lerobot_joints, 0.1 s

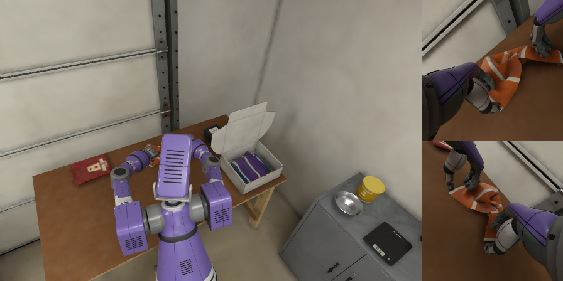R joints 97 21 -69 42 82 -50 -25, 709 -136 38, 0 0 -100, 80 61 0, 40, tips 15 19 124, 21 74 126, 4 74 125, -13 75 122. L joints 107 10 -100 55 53 -56 68, 692 32 35, 0 0 -100, -100 -10 0, 37, tips 15 -21 125, 21 -73 126, 4 -74 125, -13 -74 122. Torso joints 408. Base. Camera -487 106 1390, 65 -28 -70, -32 -94 8
{"right_j1.pos": 97.4, "right_j2.pos": 20.6, "right_j3.pos": -69.1, "right_j4.pos": 41.5, "right_j5.pos": 82.2, "right_j6.pos": -49.8, "right_j7.pos": -24.8, "right_grip.pos": 42, "right_thumb_x.pos": 14.9, "right_thumb_y.pos": 19.3, "right_thumb_z.pos": 124.1, "right_index_x.pos": 20.9, "right_index_y.pos": 74.3, "right_index_z.pos": 125.8, "right_middle_x.pos": 4.0, "right_middle_y.pos": 74.3, "right_middle_z.pos": 125.2, "right_ring_x.pos": -12.6, "right_ring_y.pos": 75.3, "right_ring_z.pos": 121.7, "left_j1.pos": 107.3, "left_j2.pos": 10.0, "left_j3.pos": -99.6, "left_j4.pos": 55.4, "left_j5.pos": 52.7, "left_j6.pos": -55.6, "left_j7.pos": 67.6, "left_grip.pos": 39, "left_thumb_x.pos": 15.2, "left_thumb_y.pos": -20.7, "left_thumb_z.pos": 124.5, "left_index_x.pos": 20.9, "left_index_y.pos": -72.9, "left_index_z.pos": 125.8, "left_middle_x.pos": 3.9, "left_middle_y.pos": -73.6, "left_middle_z.pos": 125.1, "left_ring_x.pos": -12.8, "left_ring_y.pos": -74.4, "left_ring_z.pos": 122.1, "t1.pos": 408.0, "forward.pos": 0.0, "left.pos": 0.0, "turn_left.pos": 0.0}

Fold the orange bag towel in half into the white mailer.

{"right_j1.pos": 96.1, "right_j2.pos": 19.2, "right_j3.pos": -68.6, "right_j4.pos": 38.9, "right_j5.pos": 82.2, "right_j6.pos": -48.2, "right_j7.pos": -26.8, "right_grip.pos": 42, "right_thumb_x.pos": 15.0, "right_thumb_y.pos": 19.2, "right_thumb_z.pos": 124.1, "right_index_x.pos": 20.9, "right_index_y.pos": 74.3, "right_index_z.pos": 125.9, "right_middle_x.pos": 3.9, "right_middle_y.pos": 74.8, "right_middle_z.pos": 124.6, "right_ring_x.pos": -12.6, "right_ring_y.pos": 76.0, "right_ring_z.pos": 121.7, "left_j1.pos": 105.8, "left_j2.pos": 8.9, "left_j3.pos": -99.6, "left_j4.pos": 52.9, "left_j5.pos": 51.8, "left_j6.pos": -54.0, "left_j7.pos": 67.4, "left_grip.pos": 39, "left_thumb_x.pos": 15.4, "left_thumb_y.pos": -20.7, "left_thumb_z.pos": 124.6, "left_index_x.pos": 20.9, "left_index_y.pos": -72.8, "left_index_z.pos": 125.8, "left_middle_x.pos": 3.9, "left_middle_y.pos": -73.7, "left_middle_z.pos": 125.0, "left_ring_x.pos": -12.8, "left_ring_y.pos": -74.8, "left_ring_z.pos": 122.0, "t1.pos": 408.0, "forward.pos": 0.1, "left.pos": -0.2, "turn_left.pos": 0.0}
